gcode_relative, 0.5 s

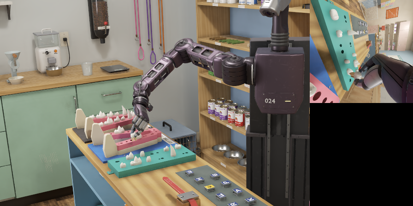R 165 -548 107, 48 -42 -77, 67 74 1, 8, tips 13 24 104, 13 52 105, 6 37 58, -8 34 51, -18 34 46. Base. Camera 1787 19 712, -92 -27 -27, -27 96 -5

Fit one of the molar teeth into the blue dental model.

G91 G1 X-18.3 Y-55.3 Z-12.1 A0.0 B0.1 C3.4 S0.0
